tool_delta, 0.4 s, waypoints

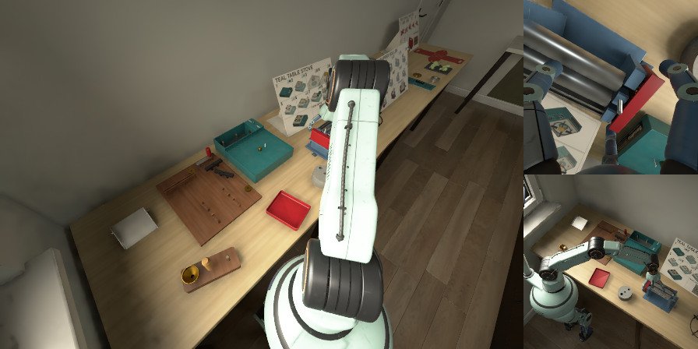R 301 578 730, 11 99 7, -75 13 -65, 136, tips 0 -76 146, 66 38 146, -66 38 146. Base. Camera 700, 0 78 63, 100 0 0

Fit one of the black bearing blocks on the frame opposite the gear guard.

R501497475500500501496t500504500i496498500m504498500 B500500500
